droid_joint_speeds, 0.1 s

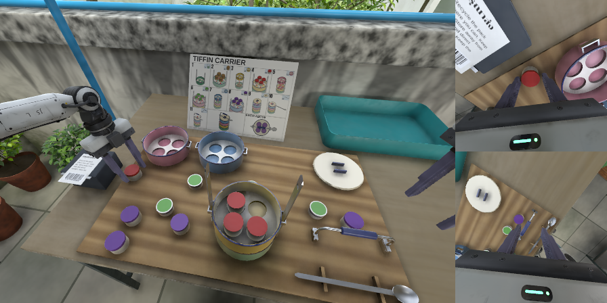R joints 115 76 -102 121 -79 98 -65, 362 -342 224, 1 0 -100, -94 -34 -1, 55. L joints 81 54 -96 71 -79 77 -100, 506 366 42, -8 -19 -98, 91 -41 0, 60. Torso joints 358. Base. Camera 150 9 547, 69 8 -72, 11 -99 0

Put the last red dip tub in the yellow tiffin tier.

[0.00, 0.00, 0.00, 0.00, 0.00, 0.00, 0.00, 0.57, 0.00, 0.00, 0.00, 0.00, 0.00, 0.00, 0.00, 0.67, 0.000, 0.000, 0.000, 0.00]
